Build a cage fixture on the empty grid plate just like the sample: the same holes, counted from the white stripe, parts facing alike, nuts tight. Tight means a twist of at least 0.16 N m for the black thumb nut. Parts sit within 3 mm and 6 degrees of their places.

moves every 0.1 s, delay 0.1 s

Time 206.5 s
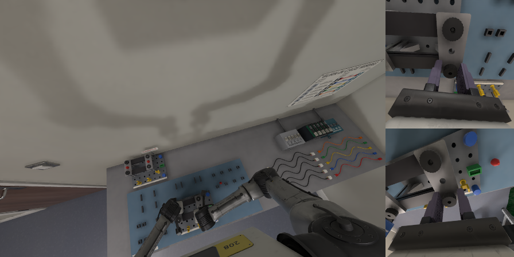C564 R508722223500600500599500514031e578655259 L469722230500600499401500486031e426656164

R500500500500515500500 L500500500501515500500
R500500500500540500500 L501500500501540499500
R500500500500553500500 L500500500500553500500
R500500500500555500500 L500500500500555500500
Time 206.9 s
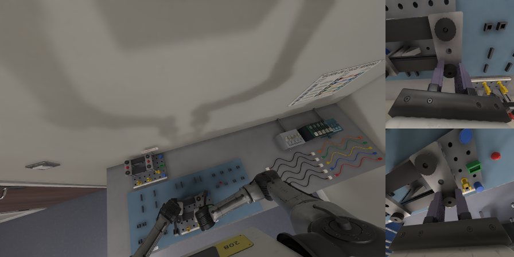C564 R508722223500600500600500493024e580655256 L469722230500600500400500507024e423656165

R500500500500555500500 L500501500500555500500
R500500500500555500500 L500501500500555500500e470494533
R500500500500555500500 L500501500500555500500
R500500500500555499500 L500501500500555500500
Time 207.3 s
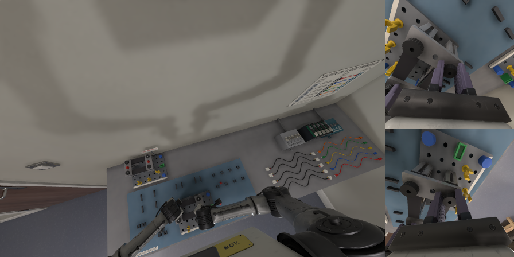C564 R508722223500600500565500424024e586658240 L469722230500600500436500577024e410654178

R500500500500555499500 L500501500500555500500
R500500500500555500500 L500501500500555500500
R500500500501554500500e499499460 L500501500500554500500
R500500500500555500500 L500501500500555500500
